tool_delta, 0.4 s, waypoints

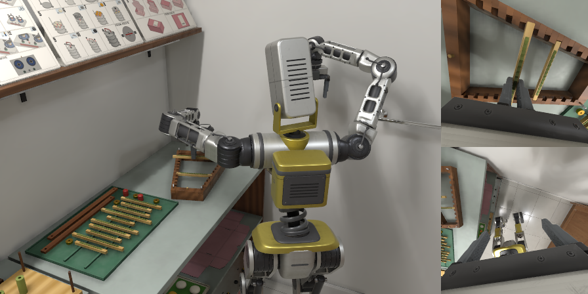R 370 526 1634, 0 100 0, 100 0 7, 110. L -135 859 1751, 0 100 -1, -15 -1 -99, 11. Base. Camera 960, 0 42 91, 100 1 0

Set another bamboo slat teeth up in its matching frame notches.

R500500500500500500500 L515463530501499499489
